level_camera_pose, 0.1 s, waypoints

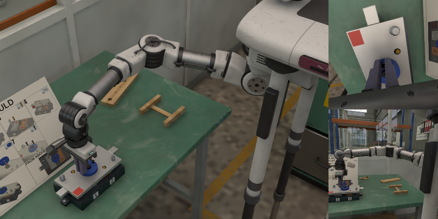R -261 1045 947, -2 100 0, -78 -1 63, 9. Base. Camera 1935, 0 64 76, 100 0 0
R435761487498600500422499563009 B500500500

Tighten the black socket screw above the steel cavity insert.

R434761488498600499481500598000
